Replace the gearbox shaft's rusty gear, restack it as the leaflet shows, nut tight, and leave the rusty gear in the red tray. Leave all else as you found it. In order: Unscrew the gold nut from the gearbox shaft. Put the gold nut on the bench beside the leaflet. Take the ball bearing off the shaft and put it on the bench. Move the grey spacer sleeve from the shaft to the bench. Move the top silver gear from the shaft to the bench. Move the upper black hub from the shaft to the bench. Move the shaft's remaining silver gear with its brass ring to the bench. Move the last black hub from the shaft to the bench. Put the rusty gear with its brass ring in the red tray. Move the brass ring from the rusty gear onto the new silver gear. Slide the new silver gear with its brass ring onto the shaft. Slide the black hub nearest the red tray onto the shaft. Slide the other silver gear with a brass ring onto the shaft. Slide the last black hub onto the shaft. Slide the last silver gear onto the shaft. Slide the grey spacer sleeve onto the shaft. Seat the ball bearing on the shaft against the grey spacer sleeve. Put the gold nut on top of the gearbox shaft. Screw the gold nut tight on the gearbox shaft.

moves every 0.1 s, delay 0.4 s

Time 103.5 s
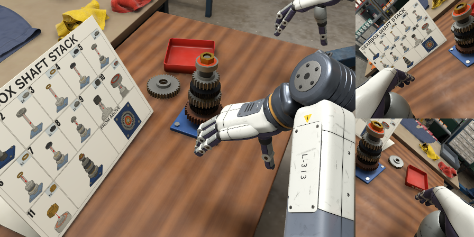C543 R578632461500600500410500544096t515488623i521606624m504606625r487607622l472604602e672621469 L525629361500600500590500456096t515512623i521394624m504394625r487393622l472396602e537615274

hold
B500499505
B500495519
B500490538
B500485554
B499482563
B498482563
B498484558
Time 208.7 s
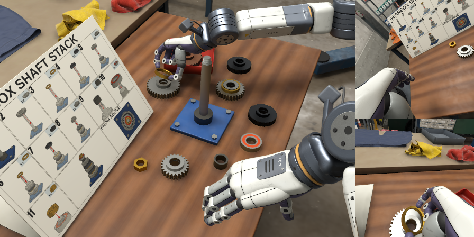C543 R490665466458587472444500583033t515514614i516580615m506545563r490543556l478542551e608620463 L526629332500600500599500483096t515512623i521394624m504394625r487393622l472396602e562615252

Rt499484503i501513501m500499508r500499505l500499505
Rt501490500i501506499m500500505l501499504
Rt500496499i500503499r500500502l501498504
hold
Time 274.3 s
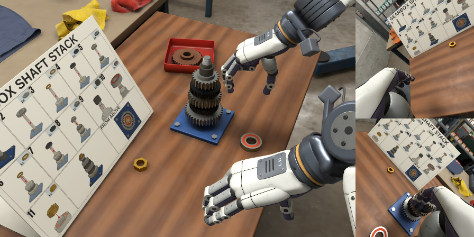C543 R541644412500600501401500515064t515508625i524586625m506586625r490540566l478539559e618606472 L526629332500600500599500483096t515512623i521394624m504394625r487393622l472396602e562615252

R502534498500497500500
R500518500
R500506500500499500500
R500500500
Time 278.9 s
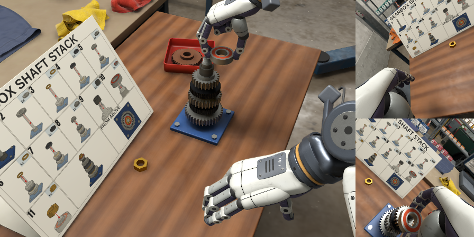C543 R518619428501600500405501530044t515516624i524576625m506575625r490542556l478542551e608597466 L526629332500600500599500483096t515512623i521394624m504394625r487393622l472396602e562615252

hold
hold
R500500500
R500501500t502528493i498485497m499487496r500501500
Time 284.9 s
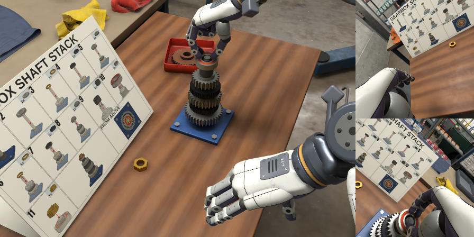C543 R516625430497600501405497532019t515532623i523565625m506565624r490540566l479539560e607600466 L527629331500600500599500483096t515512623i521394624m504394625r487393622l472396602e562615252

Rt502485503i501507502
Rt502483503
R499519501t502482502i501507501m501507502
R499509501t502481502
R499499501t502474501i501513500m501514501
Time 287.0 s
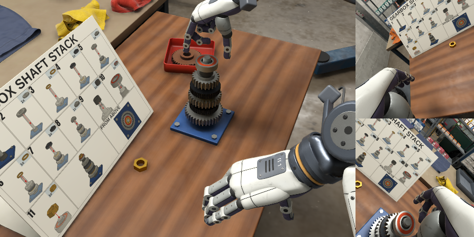C543 R516621430500600500405500532064t515494625i518602625m506544586r490540566l479539560e607598465 L526629332500600500599500483096t515512623i521394624m504394625r487393622l472396602e562615252

R497502497500499500500t500514501i500491501
R490506490500498500500t500516501i500488501
R481514482500497500500t500514501i500487501
R473524474500496500500t500512500i500488500
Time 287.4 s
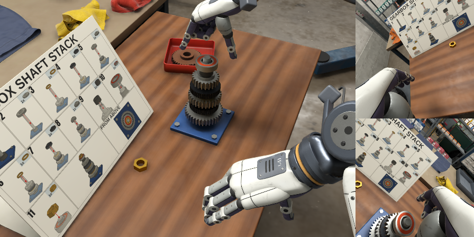C543 R516621430500600500405500532071t515488623i515604624m506544575r490540566l479539560e607598465 L526629332500600500599500483096t515512623i521394624m504394625r487393622l472396602e562615252

R468532468500495500500t500513500i500488500
R466538465500494500500t500512500i500489500
R466540466500494500500t500502500i500498500
R467540467500494501500t501511499i501488499m500500498r500500499l500500499
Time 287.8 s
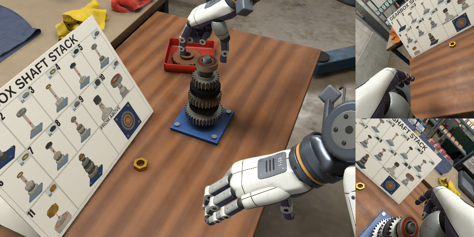C543 R511625425500600500404500529048t515504624i515591625m506544575r490540566l479539560e601600461 L526629332500600500599500483096t515512623i521394624m504394625r487393622l472396602e562615252

R467540468500494501500t500502500i500495500m501500500r500500501l501500500
R467542467500494501500t500502500i500497500r500500501l501500500
R467542468500494500500m500500501
R469542469500494500500
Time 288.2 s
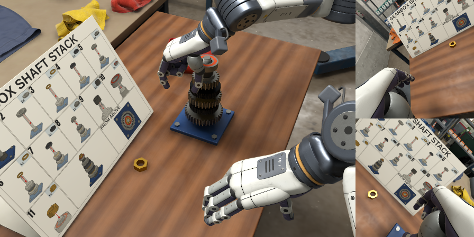C543 R498639412501600500402501521032t515515625i515580626m506544575r490540566l479539560e590605449 L526629332500600500599500483096t515512623i521394624m504394625r487393622l472396602e562615252

R473538473500495501500
R480533480500496501500
R487522488
R494512495500499501500
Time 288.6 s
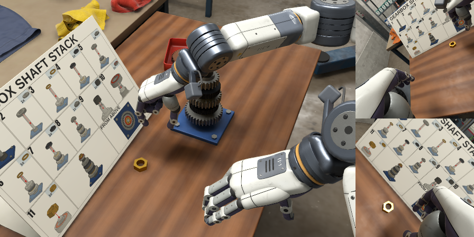C543 R485656400501600500401501513026t515518624i515575625m506544574r490540567l479539560e581612434 L526629332500600500599500483096t515512623i521394624m504394625r487393622l472396602e562615252

hold
hold
hold
R500507501500501500500
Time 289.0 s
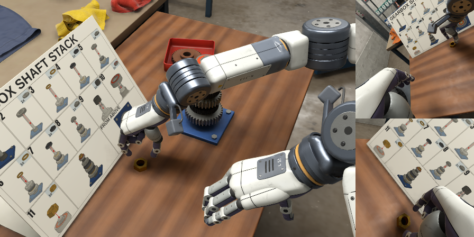C543 R477667392500600500400500508026t515518624i515575625m506544575r490540567l479539560e578615424 L526629332500600500599500483096t515512623i521394624m504394625r487393622l472396602e562615252

R500514501500502500500
R500517501
R500514500
hold
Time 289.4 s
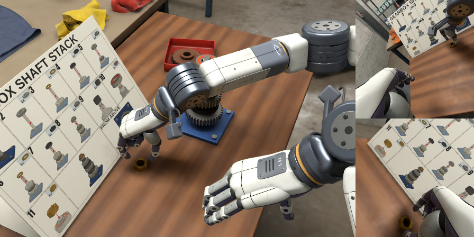C543 R477667393500600500400500508026t515518624i515575625m506544575r490540567l479539560e578616424 L526629332500600500599500483096t515512623i521394624m504394625r487393622l472396602e562615252

R500503500
R500500500
Rt500512500i500488500
Rt500506499i500495499m500500499r500500499
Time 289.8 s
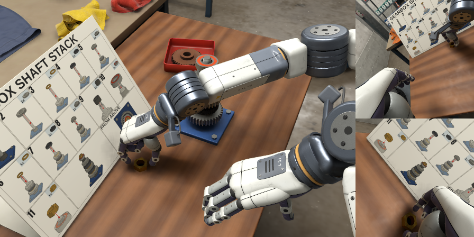C543 R477674393500600500400500510026t515518624i515575625m506544575r490540567l479539560e578618423 L526629332500600500599500483096t515512623i521394624m504394625r487393622l472396602e562615252

Rt500504500i500496500m500500499
Rt500501500i500498500
Rt501509498i501490498m500500499r500500499l500500499
Rt502516496i502483496m500500497r500500497l500500497
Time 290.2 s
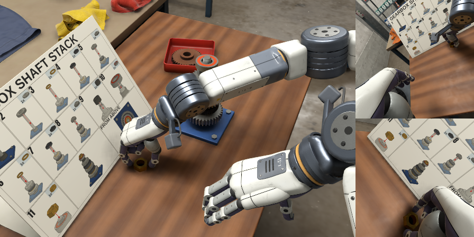C543 R477674393500600500400500510016t515525624i515568625m506544574r490540566l479539560e578618423 L526629332500600500599500483096t515512623i521394624m504394625r487393622l472396602e562615252

Rt502520494i503480494m500500497
Rm500500497r500500497l500500497
Rm500500497r500500497
Rm500500497l501501498
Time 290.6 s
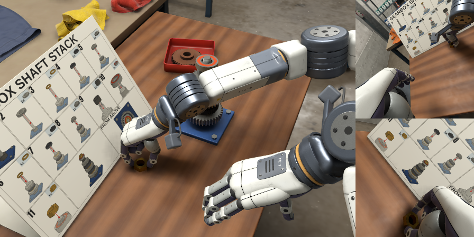C543 R477674393500600500400500510013t515527624i516566625m506544572r490540564l479539558e578618423 L526629332500600500599500483096t515512623i521394624m504394625r487393622l472396602e562615252

Rm500500497r500500497l501501498
hold
Rm500500497r500501497l500500498
R500498500
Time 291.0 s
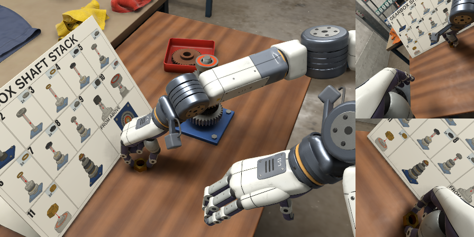C543 R477674393500600500400500510013t515527624i516566625m506544568r490540561l479540555e578618423 L526629332500600500599500483096t515512623i521394624m504394625r487393622l472396602e562615252

R500492500m500500497r500501498l500500498
R500483501
R502471503
R506461506500499500500m500501499r499501499l500501499
R512454512
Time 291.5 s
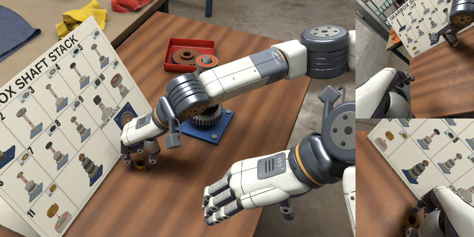C543 R477673393500600500400500510013t515527624i516566625m506544564r490541558l479540552e578618423 L526629332500600500599500483096t515512623i521394624m504394625r487393622l472396602e562615252

R519453518500498500500
R524453524
R526455527499498499500
R528458528499498499500
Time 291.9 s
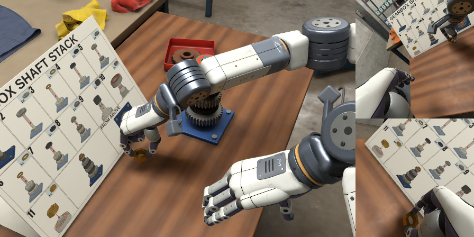C543 R479661394500600500400500509013t515527624i516566625m506544563r490542557l479541551e579612429 L526629332500600500599500483096t515512623i521394624m504394625r487393622l472396602e562615252

R529461529500498499500e521489533
R531462531500498500500
R532464532500498499500
R533466533500498499500
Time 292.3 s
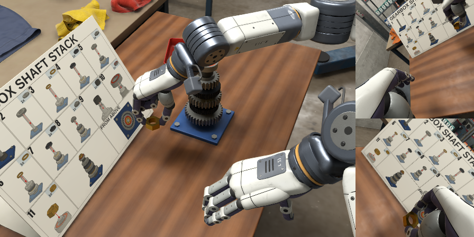C543 R489641405500600499400500507013t515527624i516566625m506545563r490542556l478541551e586605444 L526629332500600500599500483096t515512623i521394624m504394625r487393622l472396602e562615252

R534469533500498499500
R533475532500498500500
R530482530500498500500
R522493523
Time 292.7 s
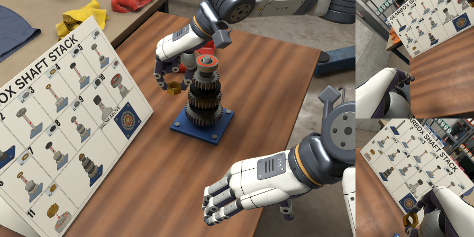C543 R500629415500600500400500504013t515527624i516566625m506545563r490542556l478541551e596600457 L526629332500600500599500483096t515512623i521394624m504394625r487393622l472396602e562615252

R514503515
R507506506
hold
hold
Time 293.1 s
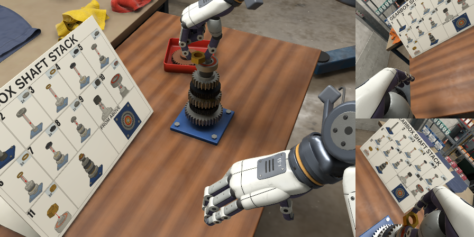C543 R513620428499600500400499502013t515527624i516566625m506545563r490542556l478541551e608599466 L526629332500600500599500483096t515512623i521394624m504394625r487393622l472396602e562615252

hold
R500501501
R500503501
R500505501
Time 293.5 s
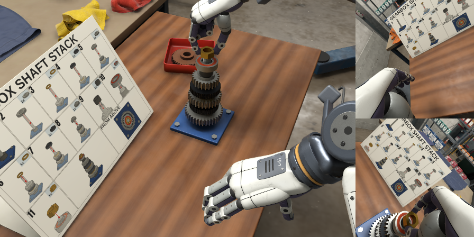C543 R516621430500600500400500502013t515527624i516566625m506545563r490542556l478541551e610599468 L526629332500600500599500483096t515512623i521394624m504394625r487393622l472396602e562615252

R500505500t503519495r500501499l500501500
R500504500
R500503500
R500502500
hold
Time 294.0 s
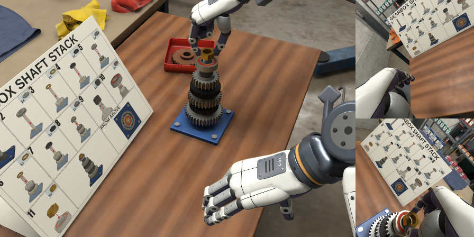C543 R516623430500600500400500502013t515527624i516566625m506545563r490542556l478542551e610600468 L526629332500600500599500483096t515512623i521394624m504394625r487393622l472396602e562615252

hold
hold
R500500500500507500500
R500500500500514500500
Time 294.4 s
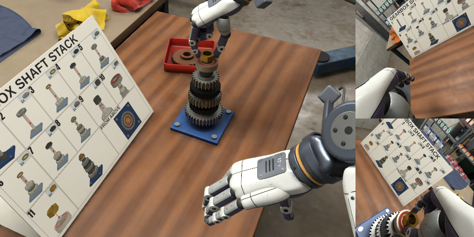C543 R516624430500600500400500502014t516527624i516566625m506545563r490543556l478542551e610600468 L526629332500600500599500483096t515512623i521394624m504394625r487393622l472396602e562615252

R500500500500519500500
R500500500500520500500
R500500500500521500500
R500500500500520500500
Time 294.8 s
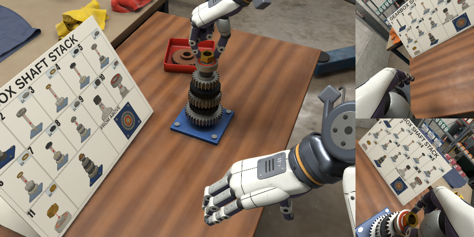C543 R516624430500600500401500510014t516527624i516566625m506545563r490543556l478542551e610600467 L526629332500600500599500483096t515512623i521394624m504394625r487393622l472396602e562615252

R499500500500520500500
R499500500500520499500
R499500500500520499500
R500500500501520500500
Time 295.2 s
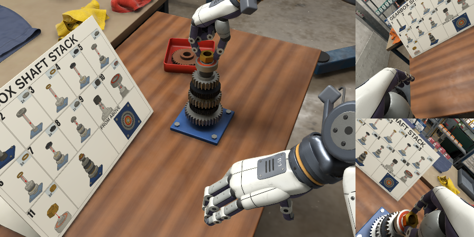C543 R516624430500600499408500540014t516527624i516566625m506545563r490543556l478542551e607599465 L526629332500600500599500483096t515512623i521394624m504394625r487393622l472396602e562615252

R500500500501520500500
R499500500500520500500
R499500500500520500500
R499500500500520500500
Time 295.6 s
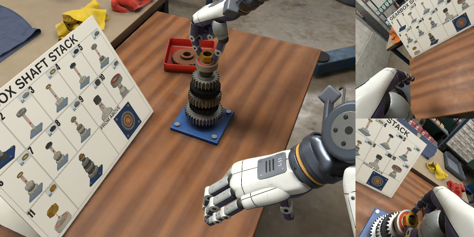C543 R516624430500600500421500561014t515527624i516566625m506545563r490543556l478542551e602598462 L526629332500600500599500483096t515512623i521394624m504394625r487393622l472396602e562615252

R499500500500520499500e488491487
R499500500500518499500t503515496i501486496
R500500500500511500500t501505499i500495499e494490493
Rt500499500i500501500
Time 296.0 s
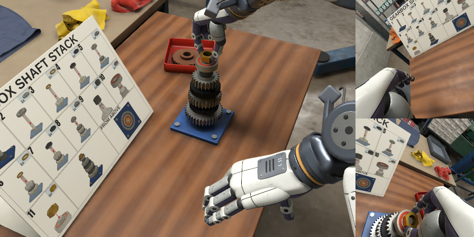C543 R516624430500600500443500582014t515526624i516565625m506545563r490543556l478542551e597596457 L526629332500600500599500483096t515512623i521394624m504394625r487393622l472396602e562615252

Rt500497500i501503500
Rt501495500i501505500
Rt501494500i500507500m500499505r500498504l501498503
Rt500497500i499504500m500499506r500499504l500499503
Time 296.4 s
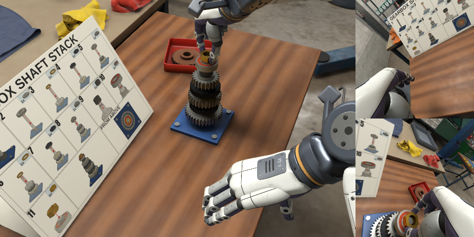C543 R516624430500600500454500589016t515525625i516566625m506545563r490543556l478542551e595593455 L526629332500600500599500483096t515512623i521394624m504394625r487393622l472396602e562615252

Rm500500506r500498507l500499504
R500500500i499500500m500500506l500499502
Rm500500505r500500504l501497504
Rm500500504r500500502l501498503
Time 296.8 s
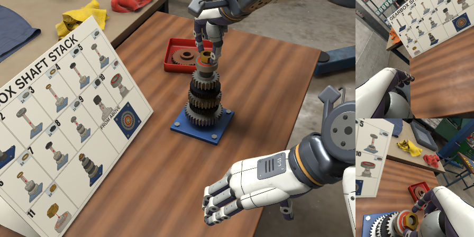C543 R516624430500600500454500589024t515520625i516573625m506544568r490541559l478541553e595593454 L526629332500600500599500483096t515512623i521394624m504394625r487393622l472396602e562615252

Rr500500502
Rr500500502l500500502
hold
R500500499t500492500i500509500l500501501
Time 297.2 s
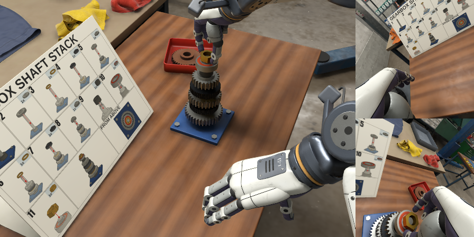C543 R516624430500600500454500589024t515520625i515573625m506544573r490540564l479538558e595593455 L526629332500600500599500483096t515512623i521394624m504394625r487393622l472396602e562615252

R501500497
R502500494e500492499
R503500493e500491499
R503500494e500491499
R503501494500501500500e499493498
R503500494e499493498
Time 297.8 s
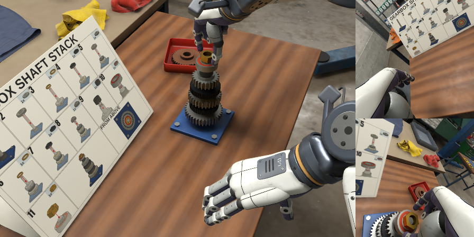C543 R516624430500600499454500589034t515513625i515581625m506544574r490541566l478539559e595592454 L526629332500600500599500483096t515512623i521394624m504394625r487393622l472396602e562615252

R503500494e499494498
R506500496e502492501
R512500499e508488506
R516500499i500496500e510488508
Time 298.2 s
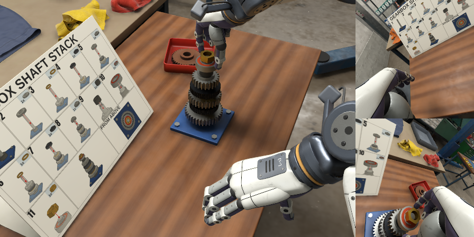C543 R517624427500600500455500589036t515512625i515582625m506544574r490541566l478539559e595589454 L526629332500600500599500483096t515512623i521394624m504394625r487393622l472396602e562615252

R516500496i499494500e509488506
R512500491i500493500e503492501
R505500487i500493500e498493496
R498500484i501493500e494490491
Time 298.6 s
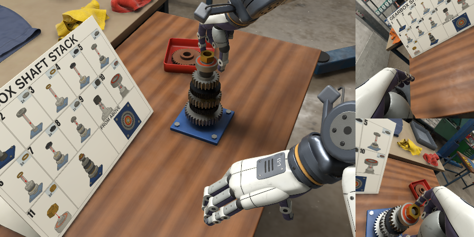C543 R520624426500600500455500589039t515512625i515587625m506544574r490541566l478539559e597585456 L526630332500600500599500483096t515512623i521394624m504394625r487393622l472396602e562615252

R492500484e491486486
R485500486500499500500i503494500e490486484
R479501490e489493485
R479502498i502504501
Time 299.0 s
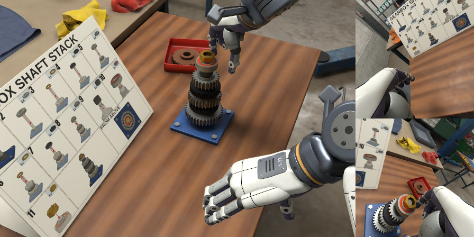C543 R524624423500600500456500590037t515512625i513583625m506544574r490541566l478539559e598582455 L526629332500600500599500483096t515512623i521394624m504394625r487393622l472396602e562615252

R484502506i501507501
R490500511i501508501
R495500513i500508500
R501501515i499507500
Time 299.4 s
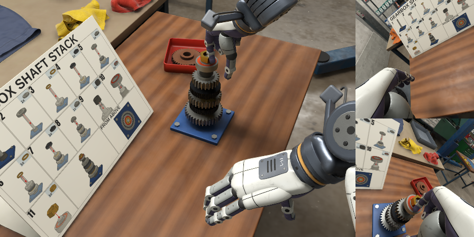C543 R519624418500600500455500589032t515512625i516574625m506544574r490541566l478539559e594578449 L526629331500600500599500483096t515512623i521394624m504394625r487393622l472396602e562615252

R508501515i498506500
R514500513i498505500
R518500509i498501500
R518500502i498497500
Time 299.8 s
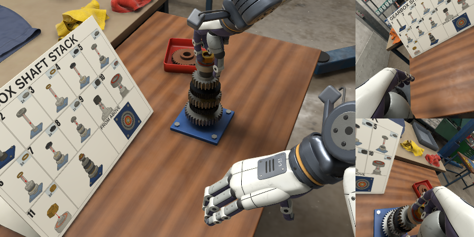C543 R515624422500600500454500589035t515512625i517580626m506544574r490541566l478539559e594579450 L526629331500600500599500483096t515512623i521394624m504394625r487393622l472396602e562615252

R515500496i498495500
R511500491i499494500
R505499487i500493500
R499499485
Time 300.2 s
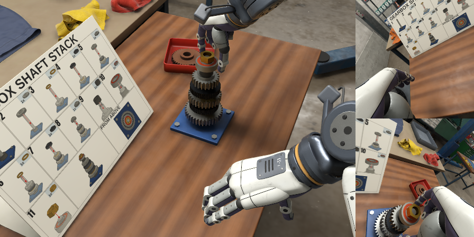C543 R521624426500600500455500589040t515512625i516588626m506544574r490541566l478539559e599579455 L526629332500600500599500483096t515512623i521394624m504394625r487393622l472396602e562615252

R492500484i502493500
R485500486
R478500488i503496500
R477501496i502503500
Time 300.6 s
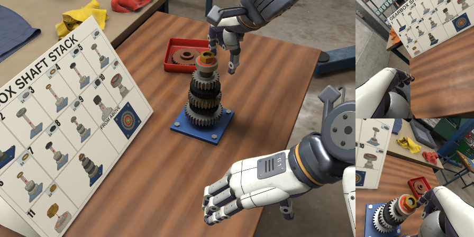C543 R524624423500600500455500589038t515512625i512585625m506544574r490541566l478539559e598579455 L526629332500600500599500483096t515512623i521394624m504394625r487393622l472396602e562615252

R482502505i501506500
R490501511i501507500
R495501514i500508500
R501501515i499508500
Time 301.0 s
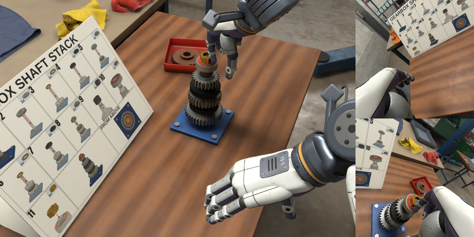C543 R519624418500600500455500589033t515512625i515575625m506544574r490541566l478539559e594579449 L526629331500600500599500483096t515512623i521394624m504394625r487393622l472396602e562615252

R507501515i498507500
R510500513
hold
Ri498498501
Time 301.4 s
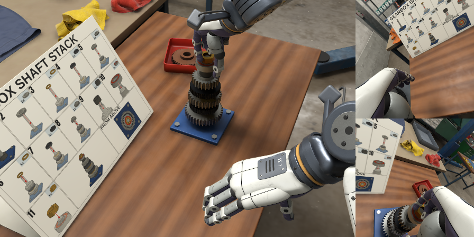C543 R515624422500600500454500589035t515512625i517580625m506544574r490541566l478539559e594579450 L526629331500600500599500483096t515512623i521394624m504394625r487393622l472396602e562615252

R501500499i498497501
Ri499496501
R501500500i500495500
Ri500494500
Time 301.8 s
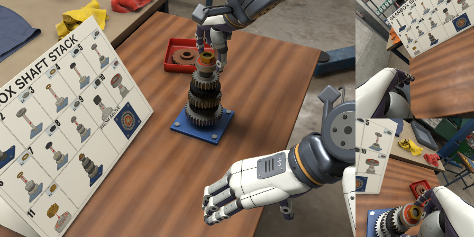C543 R518624426500600500455500589039t515512625i515587625m506544574r490541566l478539559e597579453 L526629332500600500599500483096t515512623i521394624m504394625r487393622l472396602e562615252

R502500500i500493500
R508501500i500493500
R514501500i501492500
R516501497
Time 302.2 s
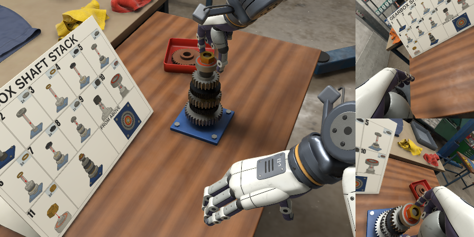C543 R518624426500600500455500589039t515512625i514587626m506544574r490541566l478539559e597579453 L526629332500600500599500483096t515512623i521394624m504394625r487393622l472396602e562615252

R514500493i501491499
R507500487i501492499
R501500484
R494500484
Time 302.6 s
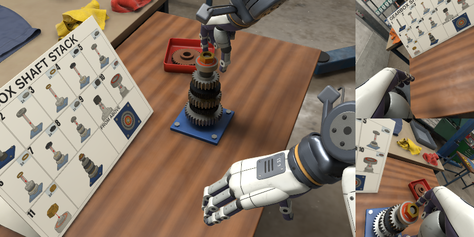C543 R522625426500600500455500589038t515512625i514584626m506544574r490541566l478539559e599580456 L526629332500600500599500483096t515512623i521394624m504394625r487393622l472396602e562615252

R488500485
R482501489i502502501
R480502495i502506502
R483502502i501508502
